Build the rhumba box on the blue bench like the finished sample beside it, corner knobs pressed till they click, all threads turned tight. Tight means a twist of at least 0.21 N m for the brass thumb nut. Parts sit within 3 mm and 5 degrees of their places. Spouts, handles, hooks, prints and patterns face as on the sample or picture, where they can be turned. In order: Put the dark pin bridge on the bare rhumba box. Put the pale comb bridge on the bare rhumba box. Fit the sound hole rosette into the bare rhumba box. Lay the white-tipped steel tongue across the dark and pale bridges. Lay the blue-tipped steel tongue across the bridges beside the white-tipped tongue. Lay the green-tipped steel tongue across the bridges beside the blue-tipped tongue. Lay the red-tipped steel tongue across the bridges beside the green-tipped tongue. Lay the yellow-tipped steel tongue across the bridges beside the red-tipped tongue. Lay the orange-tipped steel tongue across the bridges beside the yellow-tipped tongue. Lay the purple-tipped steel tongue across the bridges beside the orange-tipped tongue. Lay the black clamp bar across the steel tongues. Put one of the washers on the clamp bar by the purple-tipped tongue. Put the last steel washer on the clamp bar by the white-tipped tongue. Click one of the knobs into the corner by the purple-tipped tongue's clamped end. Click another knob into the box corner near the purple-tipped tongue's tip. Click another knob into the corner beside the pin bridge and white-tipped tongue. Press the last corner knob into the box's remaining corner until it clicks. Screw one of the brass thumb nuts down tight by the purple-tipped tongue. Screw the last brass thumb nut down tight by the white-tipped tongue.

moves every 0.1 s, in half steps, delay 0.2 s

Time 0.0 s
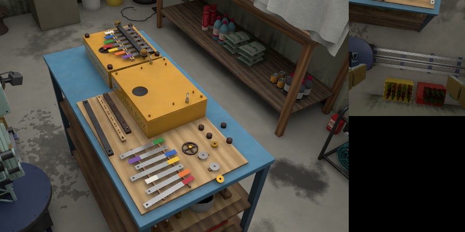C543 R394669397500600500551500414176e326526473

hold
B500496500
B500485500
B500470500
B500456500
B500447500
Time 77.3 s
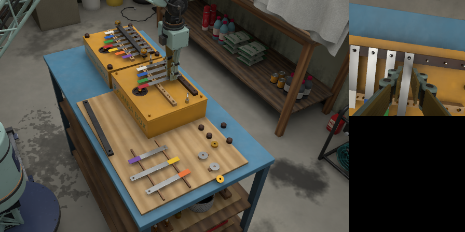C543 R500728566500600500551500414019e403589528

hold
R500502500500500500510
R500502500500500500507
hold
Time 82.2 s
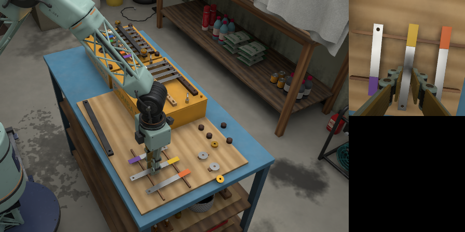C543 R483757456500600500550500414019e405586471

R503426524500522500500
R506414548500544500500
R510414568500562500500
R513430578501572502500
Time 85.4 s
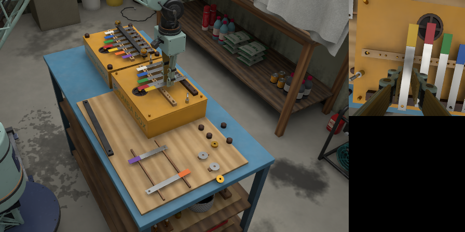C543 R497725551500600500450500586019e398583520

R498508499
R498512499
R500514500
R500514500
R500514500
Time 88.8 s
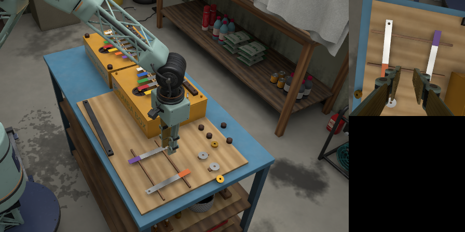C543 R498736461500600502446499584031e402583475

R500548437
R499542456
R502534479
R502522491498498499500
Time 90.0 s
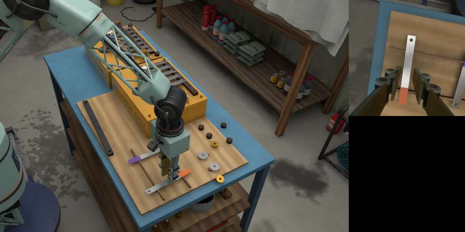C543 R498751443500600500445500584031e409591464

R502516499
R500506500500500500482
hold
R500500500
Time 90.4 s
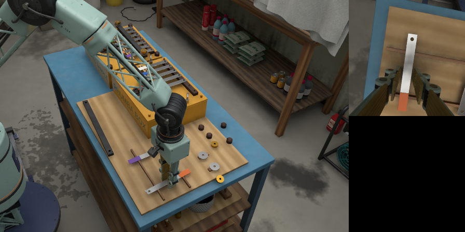C543 R498757443500600500445500584031e412594463

hold
hold
hold
R500498500500500500492
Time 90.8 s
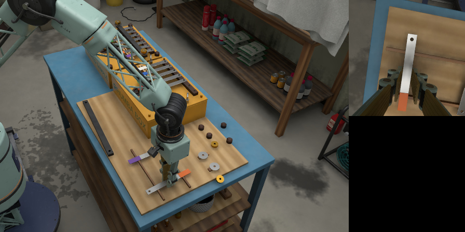C543 R498757443500600500445500584020e412594463

R501486502
R500470506500496500500
R501454523500480500500
R502446541500464500500
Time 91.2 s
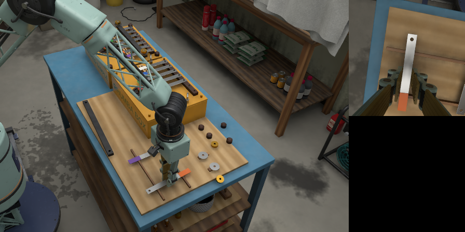C543 R498755443500600500445500584019e412594463

R502440564498444501500
R503436579498430501500
R504436591501422502500
R505440593502420501500
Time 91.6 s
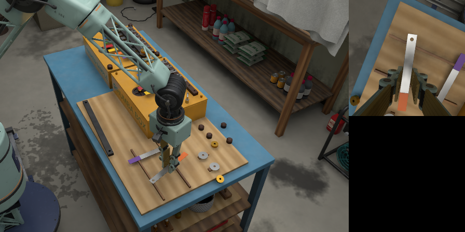C543 R499744452501600499422501563019e407588469

R505444593503418503500
R502448591502418501500
R505452593502418501500
R505454593502416501500
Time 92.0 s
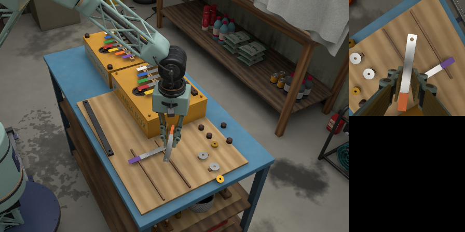C543 R499732471500600499401500510019e401582480

R505456593502418501500
R503458593502418501500
R503462593502418501500
R505466593502418501500
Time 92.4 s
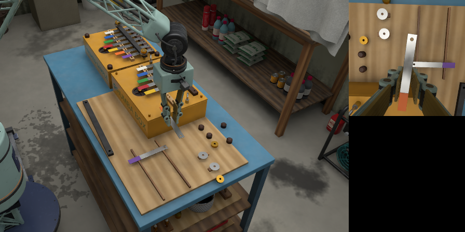C543 R500722491500600499412500453019e398579489

R504470591502418501500
R503472593502418501500
R503478593502418501500
R505484593502418501500
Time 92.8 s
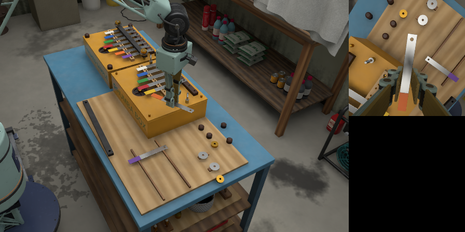C543 R501715510500600499454499411019e396578498

R505494593502418501500
R504504591502418499500
R503522580502428499500
R502536568504440499500
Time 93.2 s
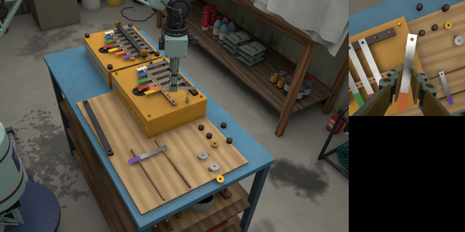C543 R502712529499600499511499401019e396579507

R503550545504458501500
R502550527504476499500
R501540510502490499500
R499524502
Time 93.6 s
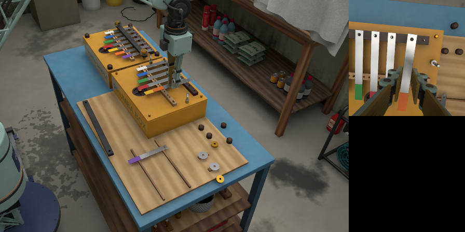C543 R502720541499600499548499413019e400583515

R500512500
hold
hold
hold
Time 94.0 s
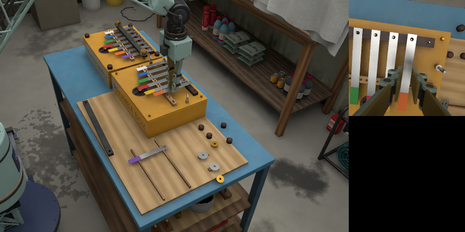C543 R502725542500600499551500414019e402585516

R499504498
R499508498
R499512498
R500512500
R500514500
R500514500
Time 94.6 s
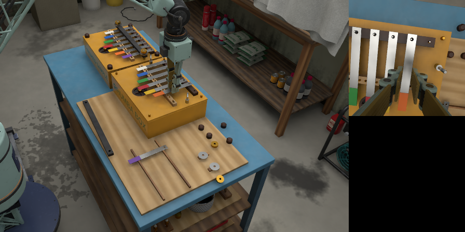C543 R502726542500600500550500414019e402585516

R500510500
hold
hold
hold
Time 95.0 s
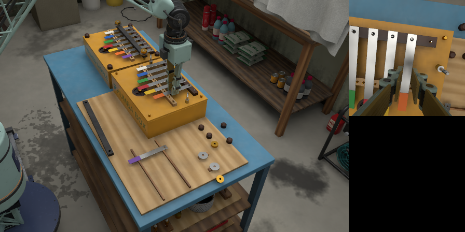C543 R502729542500600500550500414019e403586516

R500502500500498500510
R500502500500500500507
R500502500500500500500
hold
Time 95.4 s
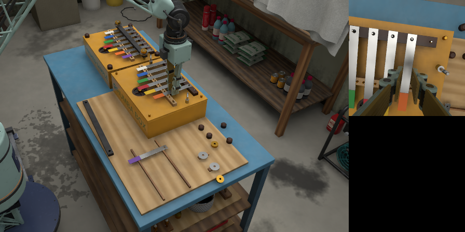C543 R502729542500600500551500414024e403586516

hold
hold
R500492500
R500478500
R494464487
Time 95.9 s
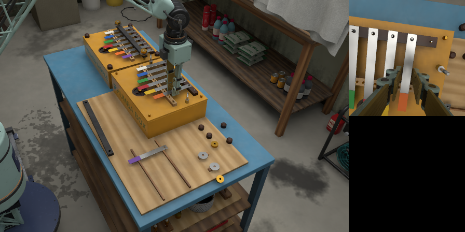C543 R502729542500600500551500414027e403586516

R485458465
R474464435
R466472408
R458482389501500502504
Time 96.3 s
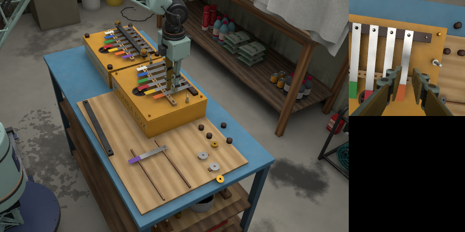C543 R500722537500600500551499414027e399583514

R455492384
R454504382
R454516382
R455526384
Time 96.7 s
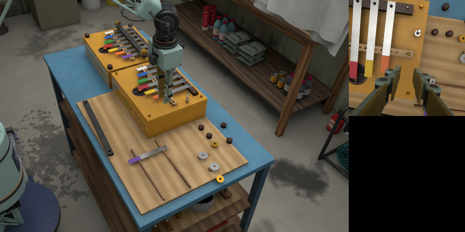C543 R492719515501600501551501414031e391575502

R455538386
R460552393
R463566403
R468574422
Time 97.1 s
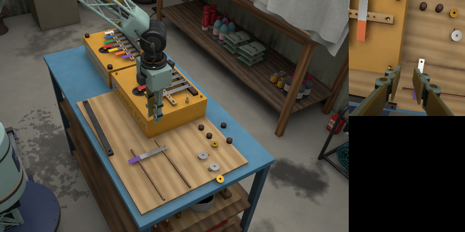C543 R483725492500600502551501414031e386572491

R476578442
R487574462
R492566479
R497550490
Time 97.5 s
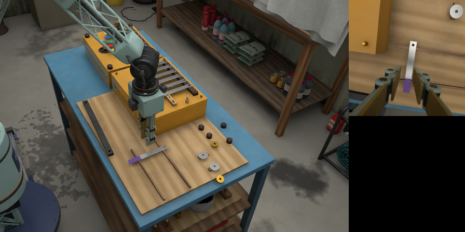C543 R477738478500600502551501414031e390574483

R499534496
R499516498
hold
R500502500
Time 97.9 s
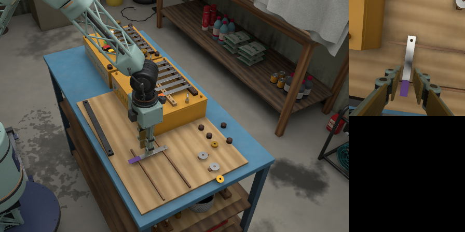C543 R476749475499600500551501414031e396578481

hold
hold
R500516500
R500532500
R500540500
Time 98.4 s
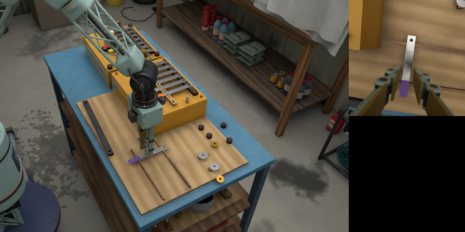C543 R476750474500600500551500414031e396578481

R500532500
R500518500
R500508500499500498482
hold
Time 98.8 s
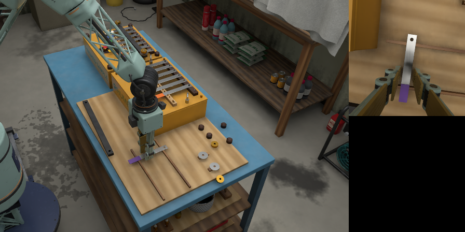C543 R476756474499600500551500414031e400582481

hold
hold
hold
hold
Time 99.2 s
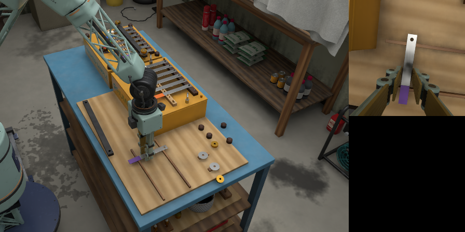C543 R476757474500600500551500414021e401582481

R500498500500500500491
R501484502
R501466504
R508442514
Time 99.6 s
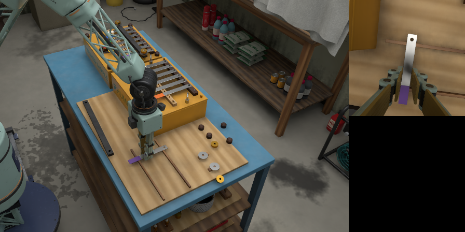C543 R476757474500600500551500414019e401582481

R517426530
R526412551
R535408567
R544410579
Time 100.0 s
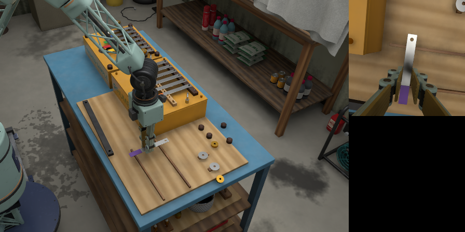C543 R478747477501600500551499414019e395577483

R549414586
R550422591502500501500
R551428593
R555436598
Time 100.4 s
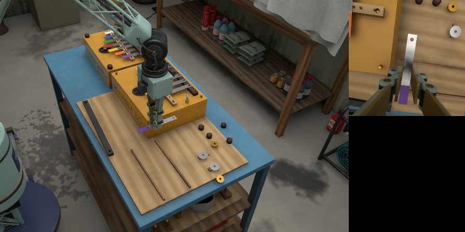C543 R486728492500600499551499414019e390574491

R556446602
R557464606
R556486602
R549516588
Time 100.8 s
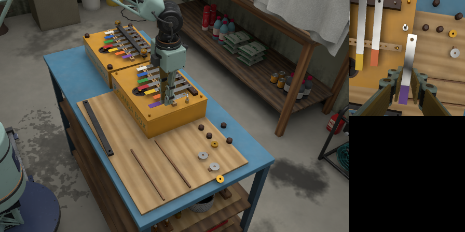C543 R496714512499600499550499414019e392576500

R537542568
R525558543
R512556519
R504542505
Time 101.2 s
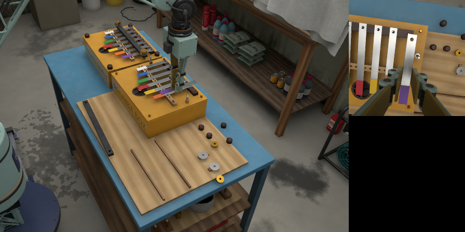C543 R505714529499600498551499414019e401583510

R501528502
R501512502
hold
hold
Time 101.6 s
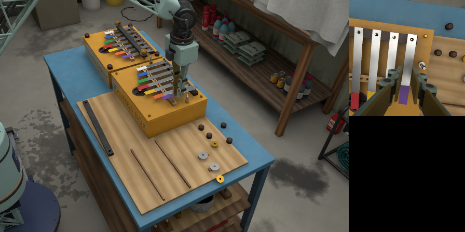C543 R507724533500600500551500414019e405586511

hold
R500506500
R499510498
R499514498
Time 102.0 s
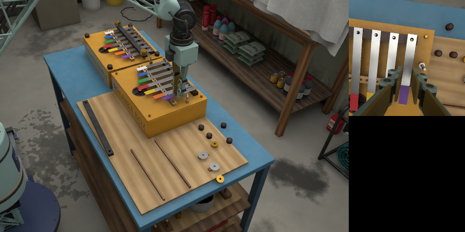C543 R508725533500600500551500414019e405587511

R500512500
R500514500
R500514500
R500510500
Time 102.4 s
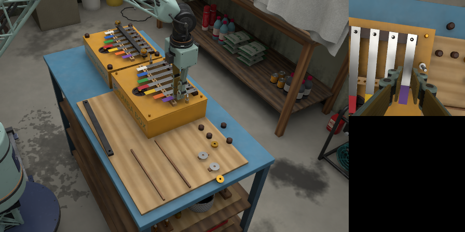C543 R508727533500600500551500414019e406587511

hold
hold
hold
R500502500500500500510
R500502500500500500507
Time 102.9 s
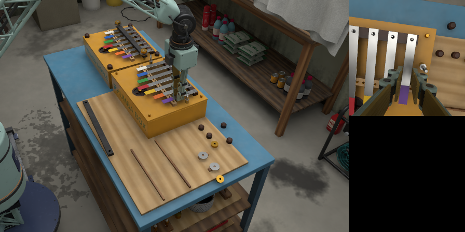C543 R508729533500600500551500414019e406588511

hold
hold
R500496500
R500484500
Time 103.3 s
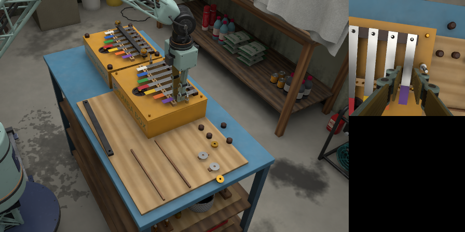C543 R508729533500600500551500414027e406588511

R496468499500498500500
R475456495500488500500
R449456490500476500500
R418464485500460500500
